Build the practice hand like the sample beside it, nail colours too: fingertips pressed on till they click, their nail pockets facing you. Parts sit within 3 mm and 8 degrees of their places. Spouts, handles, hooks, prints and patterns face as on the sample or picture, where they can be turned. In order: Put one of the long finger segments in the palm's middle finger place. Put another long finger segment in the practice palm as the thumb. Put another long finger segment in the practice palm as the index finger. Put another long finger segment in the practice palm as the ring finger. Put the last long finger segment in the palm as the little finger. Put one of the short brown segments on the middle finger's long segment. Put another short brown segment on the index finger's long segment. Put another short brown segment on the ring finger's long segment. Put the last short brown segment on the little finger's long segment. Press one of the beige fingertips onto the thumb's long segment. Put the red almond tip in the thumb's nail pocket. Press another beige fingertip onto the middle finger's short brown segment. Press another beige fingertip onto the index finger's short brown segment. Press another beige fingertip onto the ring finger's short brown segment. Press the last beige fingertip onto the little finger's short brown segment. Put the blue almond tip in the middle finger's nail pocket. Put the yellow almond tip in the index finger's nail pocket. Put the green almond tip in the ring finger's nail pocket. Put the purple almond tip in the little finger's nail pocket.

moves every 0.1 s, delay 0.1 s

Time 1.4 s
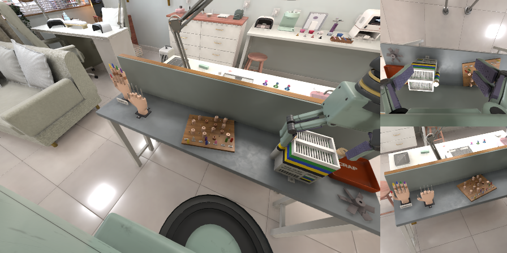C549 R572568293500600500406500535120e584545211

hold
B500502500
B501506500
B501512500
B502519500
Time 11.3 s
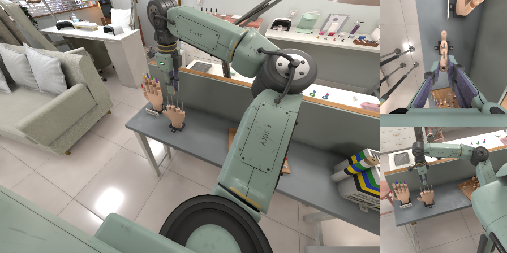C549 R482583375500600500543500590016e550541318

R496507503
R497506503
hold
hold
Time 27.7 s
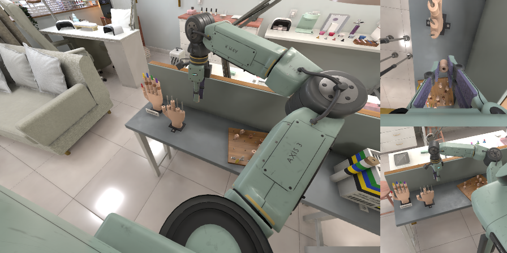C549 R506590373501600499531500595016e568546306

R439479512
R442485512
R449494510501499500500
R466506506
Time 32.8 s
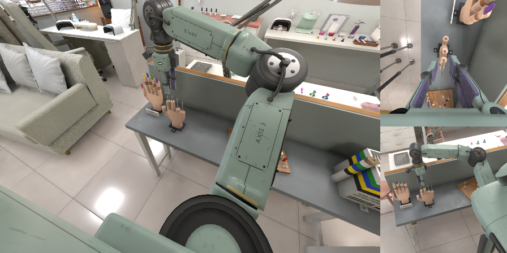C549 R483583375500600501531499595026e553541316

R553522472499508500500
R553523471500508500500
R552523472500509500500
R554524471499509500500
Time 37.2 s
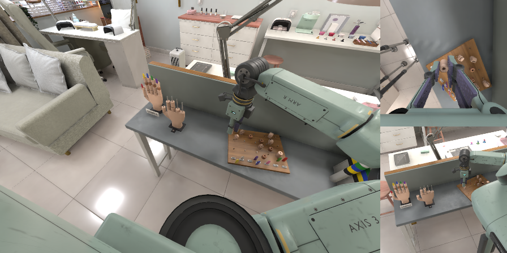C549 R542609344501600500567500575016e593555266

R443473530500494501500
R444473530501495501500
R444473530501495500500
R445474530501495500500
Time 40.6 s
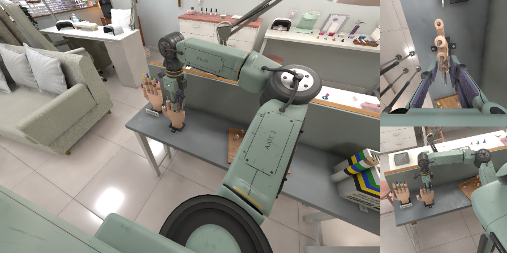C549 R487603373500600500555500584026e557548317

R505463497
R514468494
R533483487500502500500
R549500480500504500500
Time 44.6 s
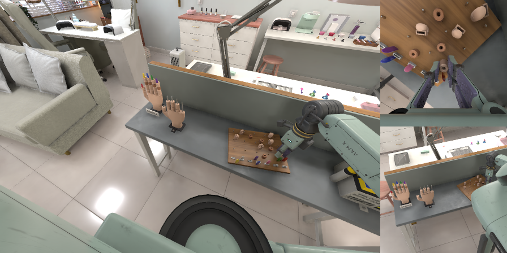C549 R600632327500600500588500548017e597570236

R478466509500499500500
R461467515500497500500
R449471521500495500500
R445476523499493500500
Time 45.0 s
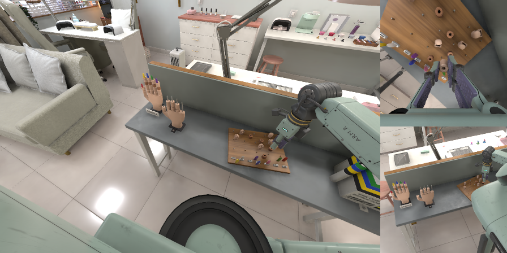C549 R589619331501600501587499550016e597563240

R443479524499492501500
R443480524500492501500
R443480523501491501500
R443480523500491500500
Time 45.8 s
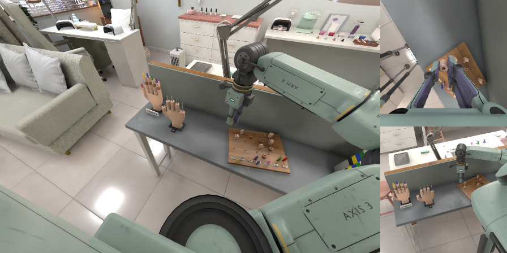C549 R541601350500600500571500570016e590550272

R443480524501491500500
R443480524501491500500
R443479524501491500500
R445481522500493501500
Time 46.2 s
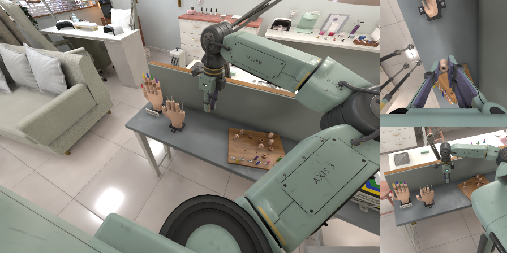C549 R517593360501600500561500579016e579544292

R447484522500495501500
R451488520500496500500
R464498514501497500500
R478506509
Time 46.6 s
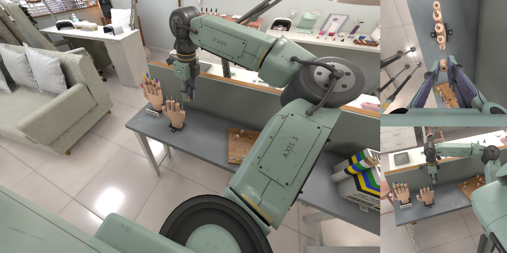C549 R496587369501600499555500583016e563540308

R492506504
R498502502
hold
hold
R501503500
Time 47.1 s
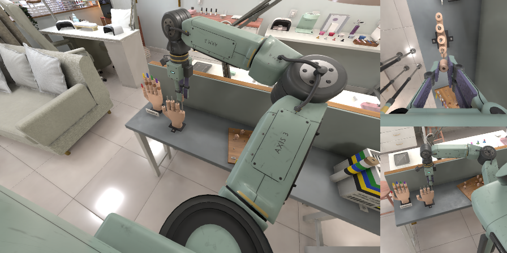C549 R492589371500600500555500584016e559541311

R501506500
R500508500
R500511500
R500518500
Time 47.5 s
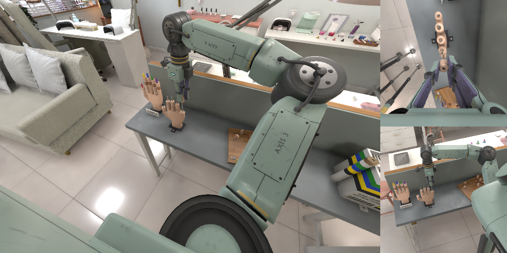C549 R492591371500600500555500584016e560542311

R500525500
R500527500
R500525499
R500518500
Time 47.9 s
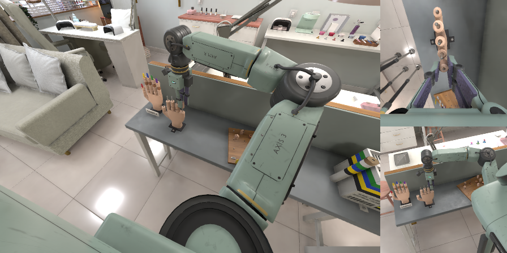C549 R492600371500600500555500584016e561546312

R500509500
R500504500
R500502500500500500510
hold
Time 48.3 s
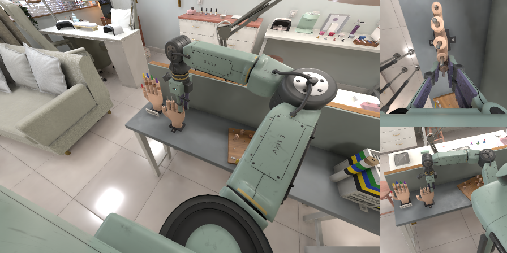C549 R492605371500600500555500584016e562548313

hold
hold
hold
hold
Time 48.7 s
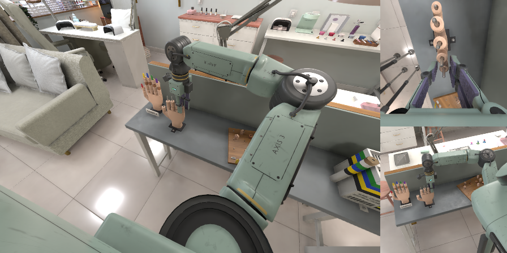C549 R492605371500600500555500584026e562548313

R500484500
R501468500
R507460498
R516466496
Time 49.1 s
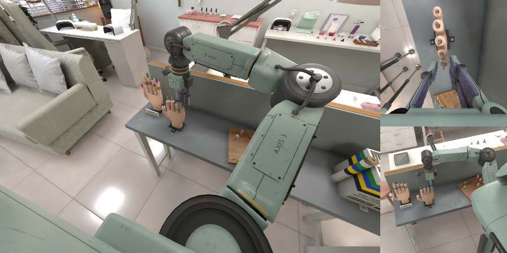C549 R492597371500600500555500584026e561545312

R535486493
R552507489
R563520486500499500500
R563524486500498500500
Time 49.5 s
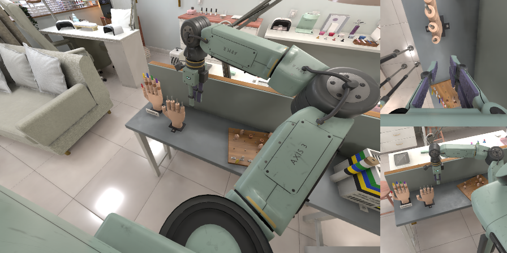C549 R509593367500600500555500584026e569543304

R563526486499498500500
R563527486499498500500
R562526486
R562526487500498499500
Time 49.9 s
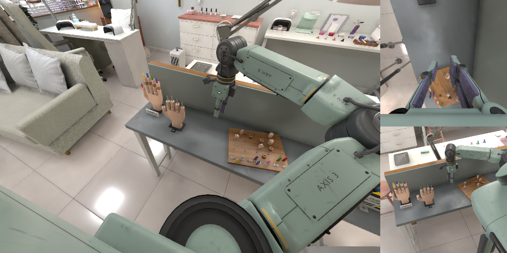C549 R535604361499600500552500585026e584551288

R563526486500498499500
R562526486
R559526487500499500500
R554527488e511521473
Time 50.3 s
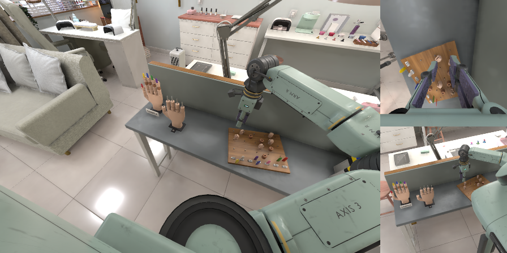C549 R561615356500600500550500586026e592559272

R538524492500499499500
R523519495
R510510498
hold
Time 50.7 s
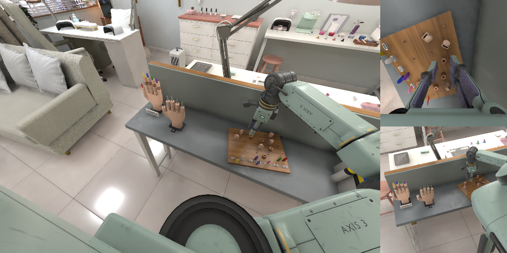C549 R576624352500600500549500587026e596566264

R500500500
hold
R500501500
R500505500
R499510500
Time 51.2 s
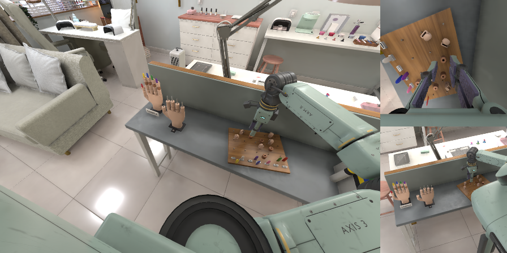C549 R576624352500600500549500587026e596566264

R499515500
R500518501
R500515500
R500509500500500500483
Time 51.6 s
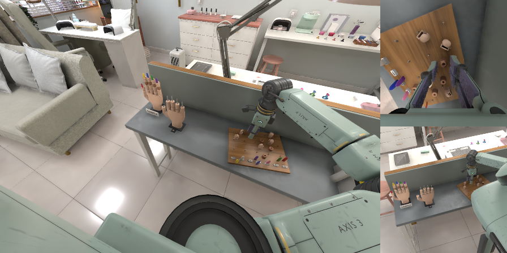C549 R576631352500600500549500587026e596569264

R500504500
hold
R500501500
hold
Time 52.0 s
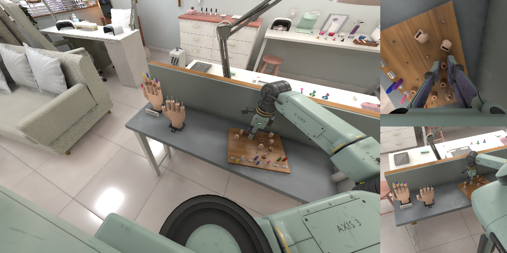C549 R576633352500600500549500587015e596570264

hold
R499488500
R494474501500500500490
R479464506
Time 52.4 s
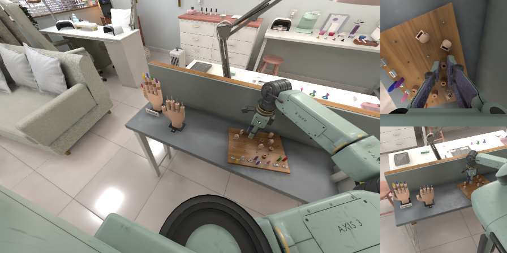C549 R575628353500600500549500587015e596568264

R462464510499499500500
R449467513
R444471514500499500500
R443474514500498501500
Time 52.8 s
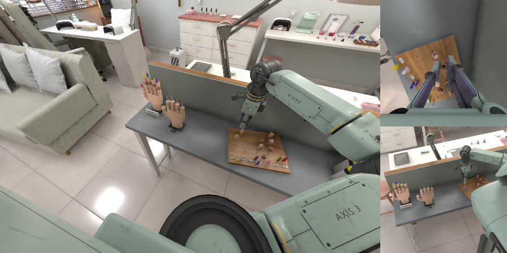C549 R559615356501600500549500587014e593561271

R443475514
R444476514500499501500
R444475515500499500500
R444475514500498500500
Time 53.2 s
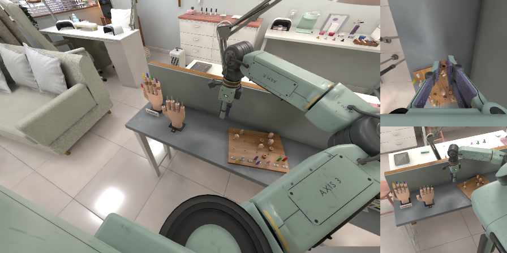C549 R533603363500600500547500588014e583552289

R444475514
R443475514501498501500
R443475515
R445476514500499500500
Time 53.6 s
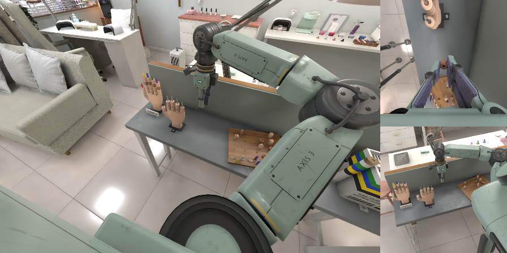C549 R512594368500600500544500590014e574547300

R445477514500499500500
R447479513
R450484512
R463494509
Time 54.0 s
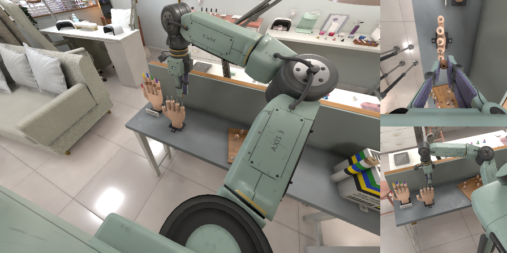C549 R489585374500600500544500590014e557541313

R478503506501499501500
R491505503
R498503501500500500500
hold
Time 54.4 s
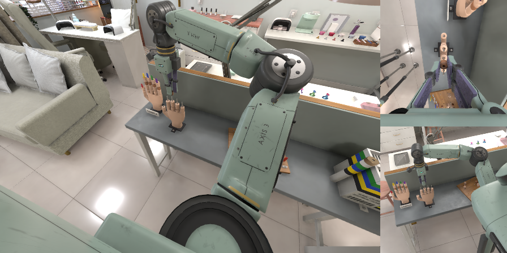C549 R481585376500600500543500590014e548541318

R500500500
hold
R500502500
R500505500
R500509500
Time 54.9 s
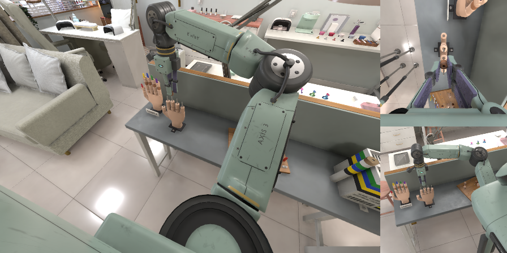C549 R481586376500600500543500590014e548541319

R500511500
R500514500
R500515500
R501512500
